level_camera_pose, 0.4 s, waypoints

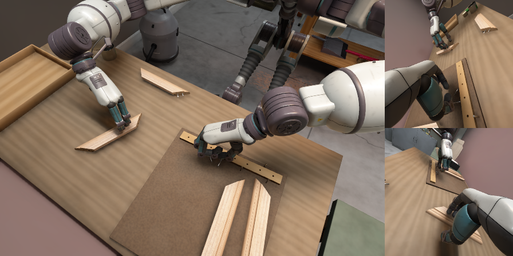R -222 604 452, 6 99 -9, 61 -11 -79, 53, tips 21 22 154, 30 94 154, 6 95 154. L 84 597 304, -7 98 -19, 99 3 -17, 3, tips 24 -41 133, 27 -76 135, 8 -54 92. Base. Camera 640, 3 83 56, 100 -3 0
R445651363506599491561489421053t500500500i500500500m500500500 L521649326493598481599503483003t500500500i500500500m500500500 B500500500

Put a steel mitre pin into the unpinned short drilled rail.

R444659363502600498561497421051i500492499m499503503 L519654326500600500600500494003
